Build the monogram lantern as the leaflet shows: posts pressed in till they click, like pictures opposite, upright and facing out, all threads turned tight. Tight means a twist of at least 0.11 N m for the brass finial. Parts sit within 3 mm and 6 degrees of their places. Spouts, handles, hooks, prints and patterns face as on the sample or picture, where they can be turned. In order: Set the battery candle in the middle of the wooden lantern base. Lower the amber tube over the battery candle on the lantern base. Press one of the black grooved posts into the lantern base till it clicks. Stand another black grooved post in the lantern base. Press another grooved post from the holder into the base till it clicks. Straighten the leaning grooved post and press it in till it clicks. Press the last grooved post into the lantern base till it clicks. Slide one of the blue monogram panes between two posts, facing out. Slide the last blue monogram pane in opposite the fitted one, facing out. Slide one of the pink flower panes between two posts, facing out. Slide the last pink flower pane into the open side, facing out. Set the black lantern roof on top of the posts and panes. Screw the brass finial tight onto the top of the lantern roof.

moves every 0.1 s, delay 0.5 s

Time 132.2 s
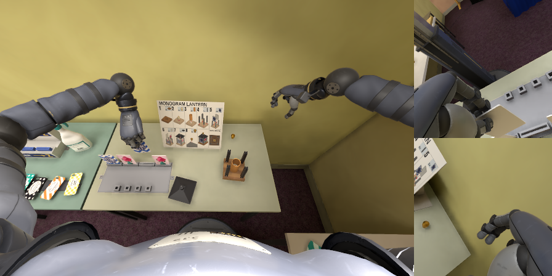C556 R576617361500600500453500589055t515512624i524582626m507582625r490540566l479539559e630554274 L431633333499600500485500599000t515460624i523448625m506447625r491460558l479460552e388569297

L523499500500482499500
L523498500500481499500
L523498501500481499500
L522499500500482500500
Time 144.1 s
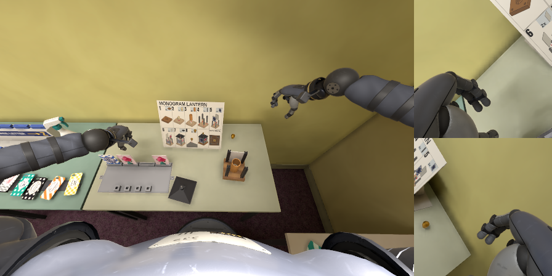C556 R576617361500600500453500589055t515512624i524582626m507582625r490540566l479539559e630554274 L407651343482598502498501400035t515478625i524429625m506429626r490459566l479461560e368567266

L493507497
hold
hold
hold
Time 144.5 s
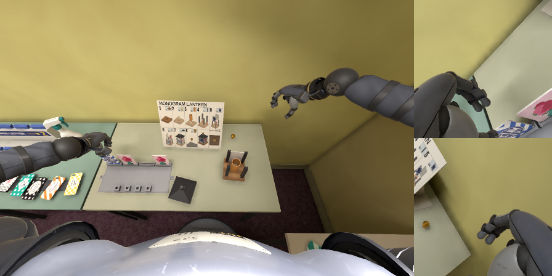C556 R576617361500600500453500589055t515512624i524582626m507582625r490540566l479539559e630554274 L386654335480598501498501400035t515478625i524429625m506429626r490459566l479461560e364558254

L501504500t500495500i500503501m500505500
L501509500499500501500t500494500m500506500
L500514499t500494499i500505500m500506499
L500517499t500494500i500507500m500506500
L501515500i500506500m500505500
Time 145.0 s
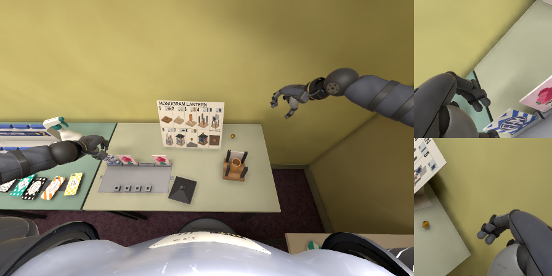C556 R576617361500600500453500589055t515512624i524582626m507582625r490540566l479539559e630554274 L384656335480598501498500400035t515478625i524429625m506429626r490459566l479461560e363559253

L500511500t500496500i500506500m500505500
L500506500t500495500i500507500m500506500
L500503500t500495500i500506500m500505500
Lt500495500i500507500m500505500
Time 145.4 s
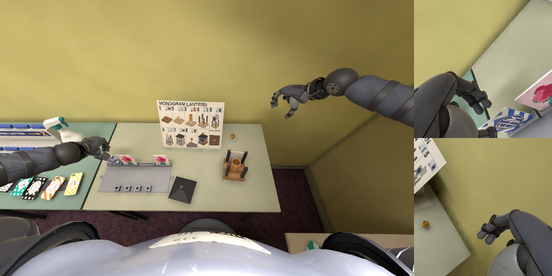C556 R576617361500600500453500589055t515512624i524582626m507582625r490540566l479539559e630554274 L384660334479598500498499400023t515472624i524433626m506435625r490459566l479461560e364562256

Lt500495500i500507500m500506500
Lt500495500m500505500
Lt500495500
Lt500494497i499504498m500502498l500500499
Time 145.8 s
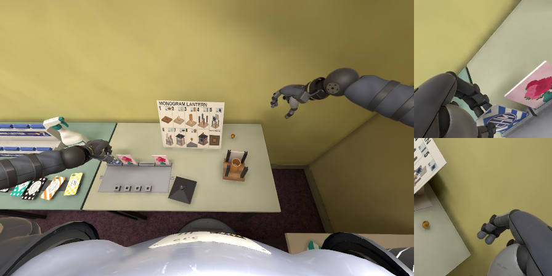C556 R576617361500600500453500589055t515512624i524582626m507582625r490540566l479539559e630554274 L384665334479598500498499400010t515466625i524442626m506442626r490459566l479461560e365564257

Lt501489495i498507497m500504497r500500497l501500498
Lt501485494i497509497m499507496l501500497
Lm499506497r500500497
L500499499r500500497l501500497
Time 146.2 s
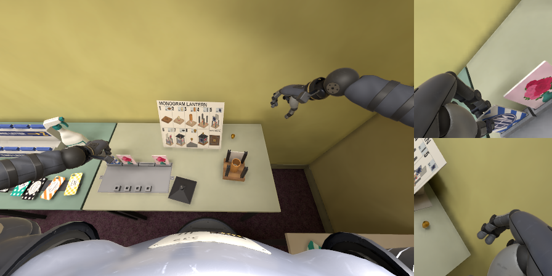C556 R576617361500600500453500589055t515512624i524582626m507582625r490540566l479539559e630554274 L384665334479598500498500400000t515462625i524448626m506448626r490459566l479461560e365564257

L500492499r500500497
L500483500i498507497r500500497l501499498
L500469500r500500497l500500498
L501456500
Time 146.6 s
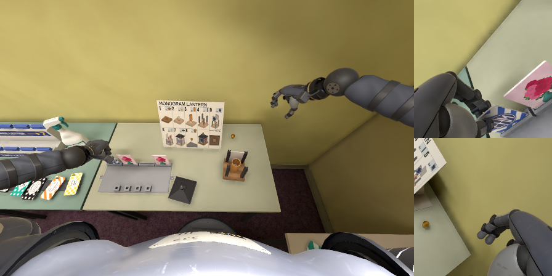C556 R576617361500600500453500589055t515512624i524582626m507582625r490540566l479539559e630554274 L384665334479598500498500400000t515461624i524449626m506448625r490459563l479461557e365564257

L501449501i499504498r500499497l500500498
L504449502
L517459510
L531472520t503485494r499499499l500499499
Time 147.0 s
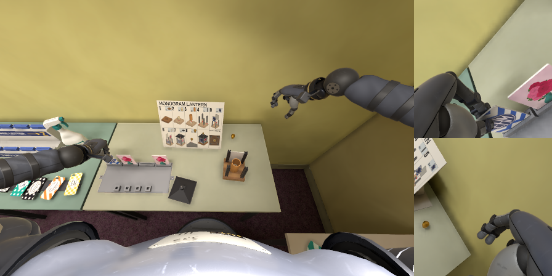C556 R576617361500600500453500589055t515512624i524582626m507582625r490540566l479539559e630554274 L384660334479598500498500400000t515462624i523450625m506449625r490460560l480461554e364560254

L541486526
L546495527500501500500e507518536
L548498525501501500500e511517540
L549497523r500499499l500499499e515518542
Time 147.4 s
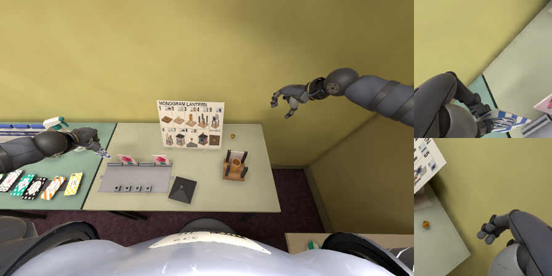C556 R576617361500600500453500589055t515512624i524582626m507582625r490540566l479539559e630554274 L385640335479598500498500400000t514462624i523451625m506448625r491459557l479461552e362553248

L550499520501501500500e518519541
L551499518
L552498516501501500500
L552498513
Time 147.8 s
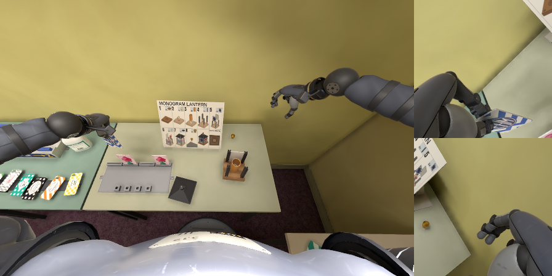C557 R576617361500600500453500589055t515512624i524582626m507582625r490540566l479539559e630554274 L404632346479598501497500400000t514462624i523451625m506448625r490458556l479460551e366560263

L553498509501501500500
L554497506e531511535
L554497502501502500500
L553498499t504484495i500503499
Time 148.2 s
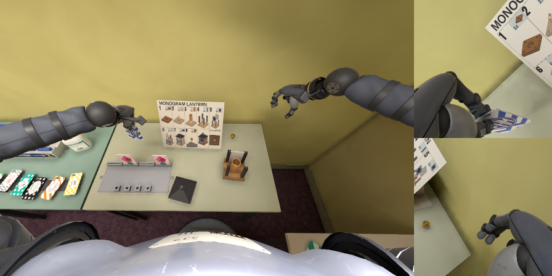C556 R576616361500600500453500589055t515512624i524582626m507582625r490540566l479539559e630554274 L426632355479598502496501400000t514462624i523451625m506448625r490457556l478459551e375568281

L553499496
L553498492500501500500e539510525
L553497488501501500500e540508523
L552497485501501500500e541508520
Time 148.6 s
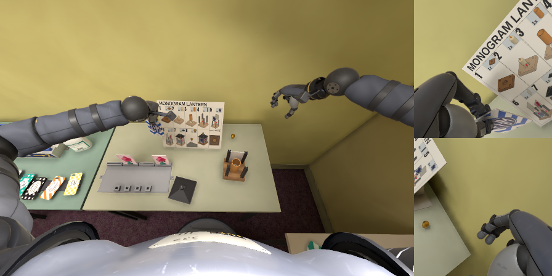C556 R576617361500600500454500589055t515512624i524582626m507582625r490540566l479539559e630554274 L450631358479598503495502400000t514462624i523451625m506448625r490457556l478459551e389574296

L551498481e541510516
L549498479501502500500e542509513
L548498476e543509510
L547498473e544508508
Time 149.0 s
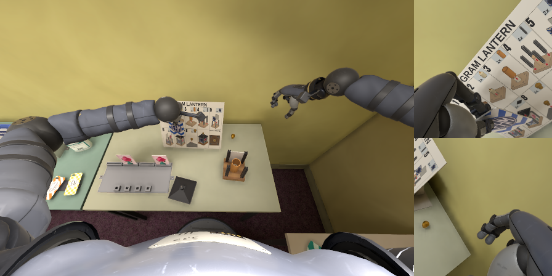C557 R576617361500600500453500589055t515512624i524582626m507582625r490540566l479539559e630554274 L471630356479598504493502400000t515462624i524450625m506448625r490457556l478459551e402578305

L546499470500501500500e545508505
L544499469e545509501
L542499467500501500500e545508498
L541500465e544508496
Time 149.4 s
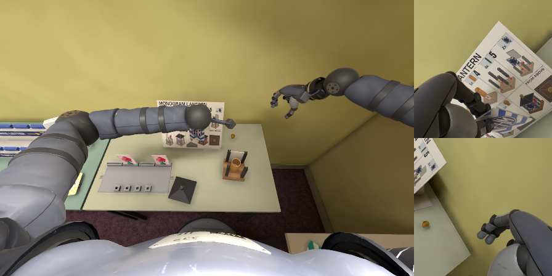C556 R576617361500600500453500589055t515512624i524582626m507582625r490540566l479539559e630554274 L496629347479598506491504401000t515462624i524450625m506448625r490457556l478459551e425583313

L538502465501501499500e542508493
L534503468
L523506477
L513508486
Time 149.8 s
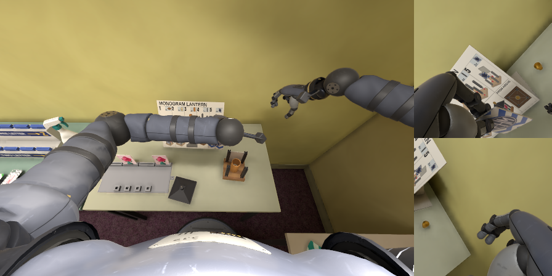C556 R576617361500600500453500589055t515512624i524582626m507582625r490540566l479539559e630554274 L514629336479598506490504401000t515461624i524450626m506448625r490457556l478459551e440586315

L505505494
hold
hold
hold
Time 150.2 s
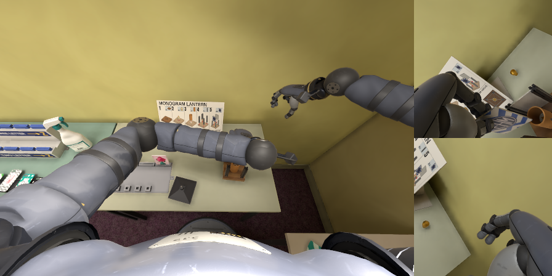C556 R576617361500600500453500589055t515512624i524582626m507582625r490540566l479539559e630554274 L531629321480598508489506401000t515461624i524450626m506448625r490457556l478459551e459589312

L500501500500495499500
L499503499501491498500
L499502499501494498500e502501499
L499500500500498499500
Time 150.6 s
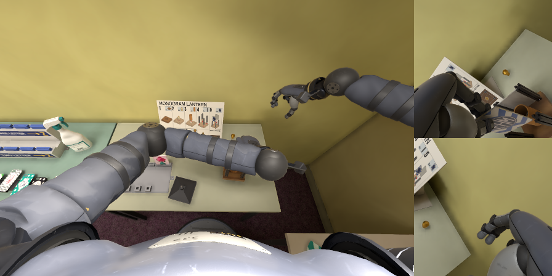C556 R576617361500600500453500589055t515512624i524582626m507582625r490540566l479539559e630554274 L534631317480598508489505401000t515461624i524450626m506448625r490457556l478459551e463591309

hold
hold
hold
L500501499
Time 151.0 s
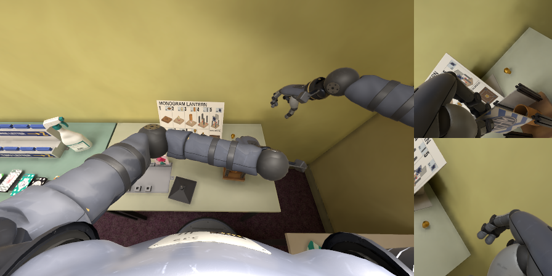C556 R576617361500600500453500589055t515512624i524582626m507582625r490540566l479539559e630554274 L534632317481598507497506400000t515461624i524450626m506448625r490457556l478459551e464592309

L500503499
L500504500
L499506500
L499506500
L500504500
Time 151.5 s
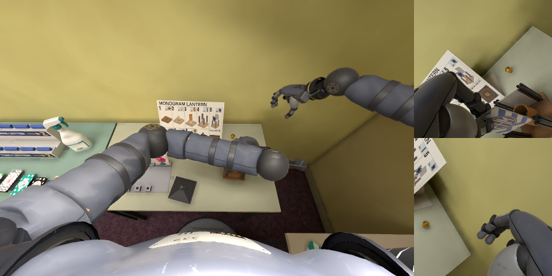C556 R576617361500600500453500589055t515512624i524582626m507582625r490540566l479539559e630554274 L534632317481598506498506400000t515461624i524450626m506448625r490457556l478459551e464592309

hold
hold
hold
L499504500
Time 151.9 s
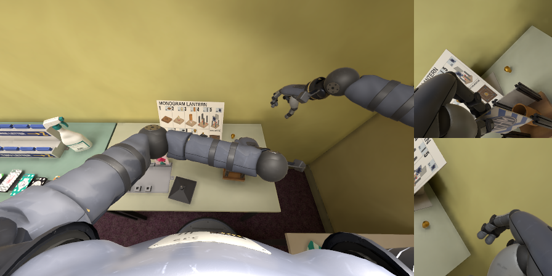C556 R576617361500600500453500589055t515512624i524582626m507582625r490540566l479539559e630554274 L534634317481598506497506400000t515461624i524450626m506448625r490457556l478459551e464593308

L499509500
L500518500
L500526500
L500533500e496523483
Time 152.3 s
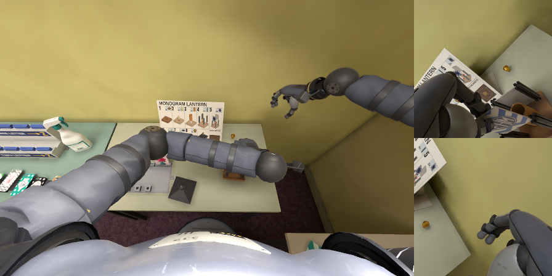C556 R576617361500600500453500589055t515512624i524582626m507582625r490540566l479539559e630554274 L534635317481598506497506400000t515461624i524450626m506448625r490457556l478459551e464593308

L500535500e495531476
L499534499e495530475
L499529499e496522481
L500521500e498513487
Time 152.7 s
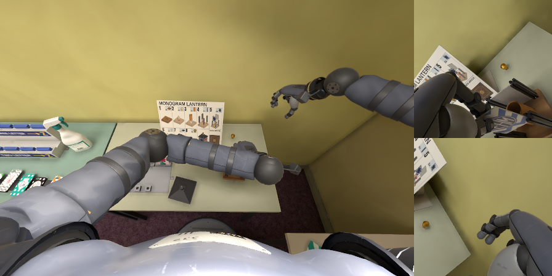C556 R576617361500600500453500589055t515512624i524582626m507582625r490540566l479539559e630554274 L534641317481598506497506400000t515461624i524450626m506448625r490457556l478459551e463595307

L500512500t503484494e498508491
L500505499
hold
hold
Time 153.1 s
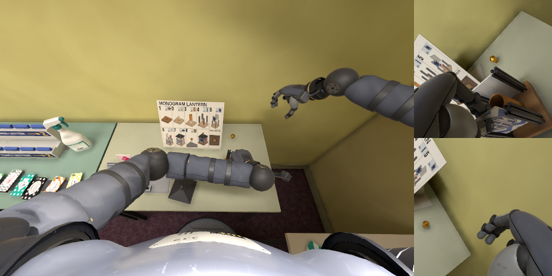C556 R576617361500600500453500589055t515512624i524582626m507582625r490540566l479539559e630554274 L534657317481598506498506400000t515461624i524450626m506448625r490457556l478459551e461608296

L500502500
Lt502488496i499503499m500505498
L500501500t501496499i500501500m500502499
L500500500t500501500i500499500m500499500
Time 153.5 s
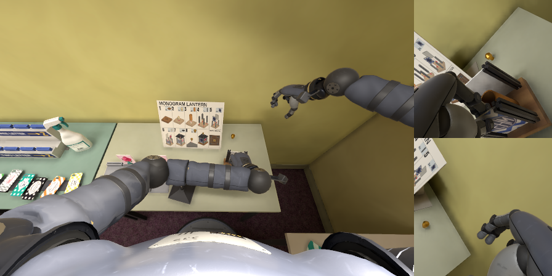C556 R576617361500600500453500589055t515512624i524582626m507582625r490540566l479539559e630554274 L534660317481598507498506400000t515461624i524450626m506448625r490457556l478459551e461610294

L500499500t500502500i500498500m500498500
L500497500t500503500i500497500m500497500
L500493499t500504500i500496501m500496500
L499488499t500511500i500486500m500488500r500500503l500501501
L499485500t500514500i500487499m500484500r500501503l500502505
L497483501t501510500i499485499r500502507l500501504
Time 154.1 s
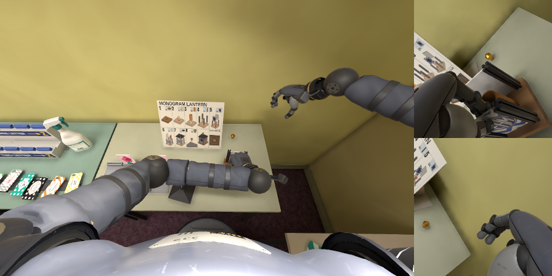C556 R576617361500600500453500589055t515512624i524582626m507582625r490540566l479539559e630554274 L534660317481598507497506400000t515463625i524449626m506447625r490457556l478459551e461610294

L487478503r500501503l501501506
L474476505i500495500r500500502
L460484507499500500500r500500502l501500504e463495511
L451495509e453495509
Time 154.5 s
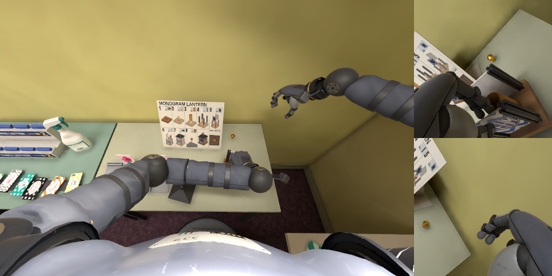C556 R576617361500600500453500589055t515512624i524582626m507582625r490540566l479539559e630554274 L534656317482598506497506400023t514473625i524437626m506435625r490458558l478460552e461610295

L448501510499500501500r500500502e449496503
L448503509498500501500r500500502e449495499
L449504509e448493496
L449503510499499501500e449491494
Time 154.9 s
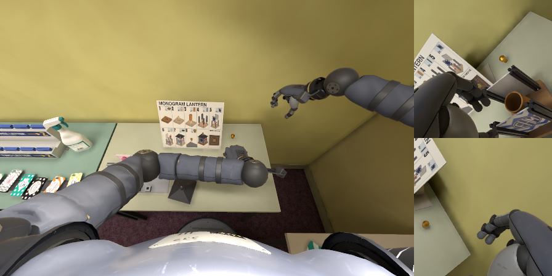C556 R576617361500600500453500589055t515512624i524582626m507582625r490540566l479539559e630554274 L526647318482598506497506400035t515478625i524428625m506429625r490459562l479461558e455608298

L448503510r500501501e449488491
L448504510499500501500e449485488
L448504509e451482485
L449503509499500500500e453480483
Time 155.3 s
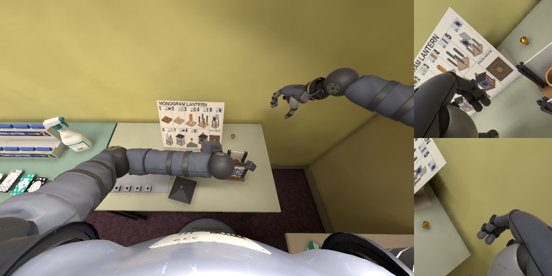C556 R576617361500600500453500589055t515512624i524582626m507582625r490540566l479539559e630554274 L503648323481598504497504400035t515478625i524428625m506428625r490459565l479461560e433606300

L449503509e456479480
L449504509499500501500e459478478
L451506509499499501500e465478478
L456508508499499500500
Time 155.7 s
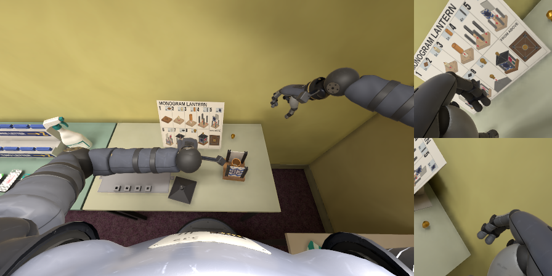C556 R576617361500600500453500589055t515512624i524582626m507582625r490540566l479539559e630554274 L477650327480598503498503400035t515478625i524428625m506428625r490460566l479461560e405599294

L470510506499500500500
L484510503
L493507501
hold
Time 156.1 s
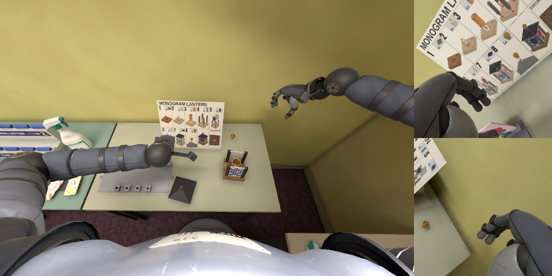C556 R576616361500600500453500589055t515512624i524582626m507582625r490540566l479539559e630554274 L457651331479598502498501400035t515478625i524428625m506428625r490460566l479461560e391591287

hold
hold
L501504500t500494500i500505500m500505500
L501509500
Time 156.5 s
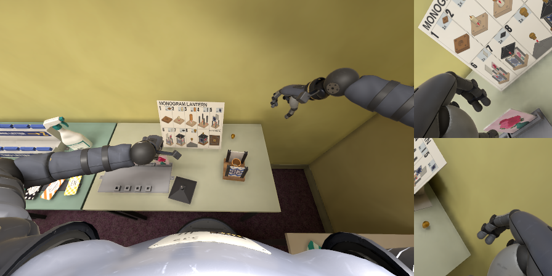C556 R576617361500600500454500589055t515512624i524582626m507582625r490540566l479539559e630554274 L446655333479598500498500400035t515478625i524428625m506428625r490460566l479461560e382586280

L501515500t500494500i500505500m500505500
L501517500t500495500i500505500m500505500
L500516500t500495500i500505500m500505500
L500512500t499496500i500505500m500505500
L500507500t499495500i500505500m500505500
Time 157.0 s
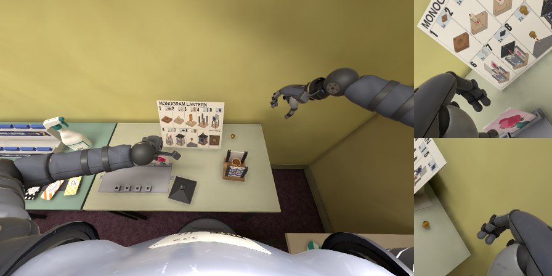C556 R576617361500600500453500589055t515512624i524582626m507582625r490540566l479539559e630554274 L446657333479598500498500400030t515475625i524431625m506431625r490460566l479461560e382587280

Lt500495500i500505500m500505500
L500501500t500495500i500506500m500505500
Lt500495500i500506500m500505500
Lt500495500i500506500m500505500
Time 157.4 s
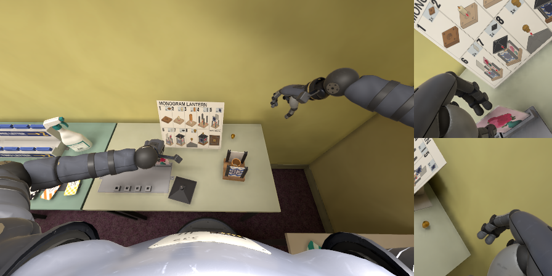C556 R576617361500600500453500589055t515512624i524582626m507582625r490540566l479539559e630554274 L446664333479598500498500400017t516469625i524437625m506437625r490460566l479461560e384590280

Lt500494500i500505500m500505500
Lt500495498i499503499m500502499
Lt501489495i498505497m500504497r500500498l500500498
Lt502485493i498506496m499506496r500500497
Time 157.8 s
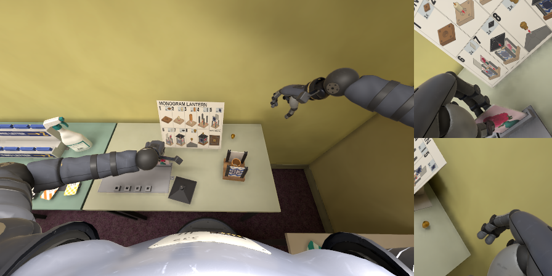C556 R576617361500600500453500589055t515512624i524582626m507582625r490540566l479539559e630554274 L446665333479598500498500400005t515463625i524444626m506444625r490460566l479461560e384590280

Lr500500497l501500497
L500498500t502486495i498507497r500500497
L500492500i498507498r500500497l501499498
L500484500r500500497l500500498
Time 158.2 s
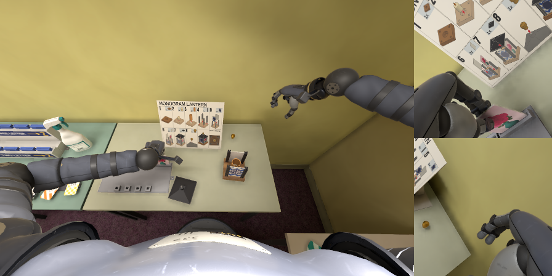C556 R576617361500600500453500589055t515512624i524582626m507582625r490540566l479539559e630554274 L446665334479598500498500400000t515461625i524447626m506447626r490460566l479461560e384590280

L503472499500501500500e495487505
L507462499500504501500r500499497l500500498
L517466499500510501500
L527477497500515500500r500499498l500499498
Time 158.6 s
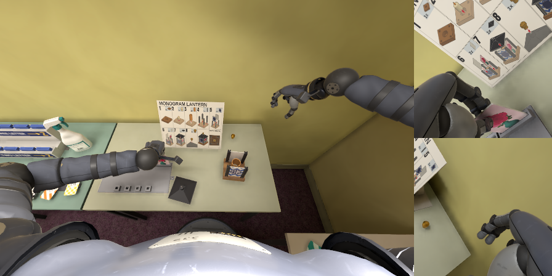C556 R576617361500600500453500589055t515512624i524582626m507582625r490540566l479539559e630554274 L446665333479598500498500400000t515459624i524447625m506447625r490460562l479461557e384590280

L531485496500517499500
L531488497501518499500r499499499l500499498
L531490497501518500500
L531490497500518500500e509497514
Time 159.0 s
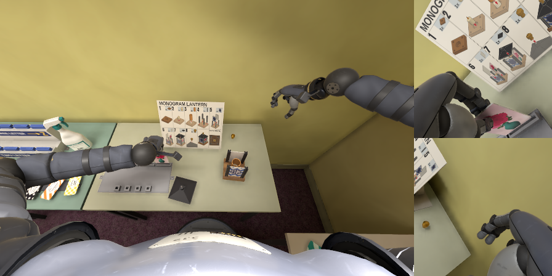C556 R576617361500600500453500589055t515512624i524582626m507582625r490540566l479539559e630554274 L447653333479598501495500400000t515459624i524447626m506447625r490460559l479460554e382585281

L531489497500518499500t501487495r500499499l500499499e509496514
L531489497501518499500e510497514
L531490497501518499500
L530490496500518499500
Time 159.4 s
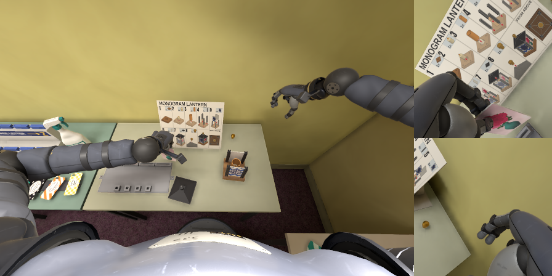C556 R576617361500600500453500589055t515512624i524582626m507582625r490540566l479539559e630554274 L460645332480598507471501404000t515459624i524447626m506447625r490459557l478459552e384585285

L531489497500518499500
L531489497500518499500
L531490497500517499500
L530490497500517499500e515491517
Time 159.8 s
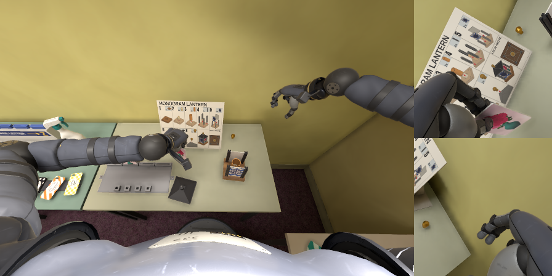C556 R576617361500600500453500589055t515512624i524582626m507582625r490540566l479539559e630554274 L474640331483598513446502416000t515459624i524447625m506447625r490458556l478458551e389584291

L530489497500518499500
L530489497501518499500
L530490497501518499500
L531491497500518499500
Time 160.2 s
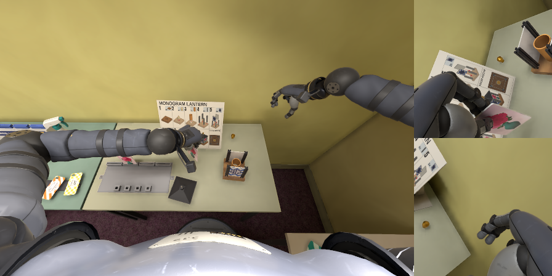C556 R576616361500600500453500589055t515512624i524582626m507582625r490540566l479539559e630554274 L488636330488598517425503434000t515459624i524447625m506447625r490458556l478458551e395582298

L531493498500518499500
L530496498500518499500
L530499497500517499500
L528502497500516499500
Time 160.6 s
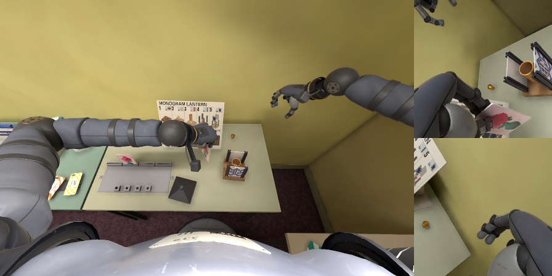C556 R576616361500600500454500589055t515512624i524582626m507582625r490540566l479539559e630554274 L504631328495598521408504460000t515459624i524447625m506447625r490458556l478458551e404578307

L521507498500513499500e519494509
L513508499500508499500
L506505500
L501502500500501500500
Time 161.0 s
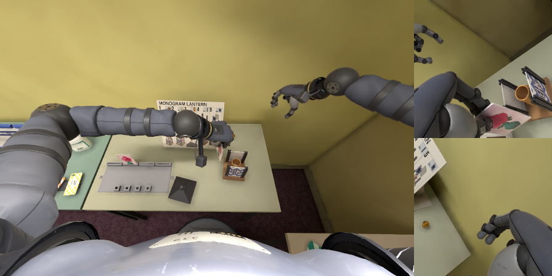C556 R576616361500600500453500589055t515512624i524582626m507582625r490540566l479539559e630554274 L517628327502598521401505487000t515459624i524447625m506447625r490458556l478458551e414574313

hold
hold
L498501499499505498500
L496502499498509497500
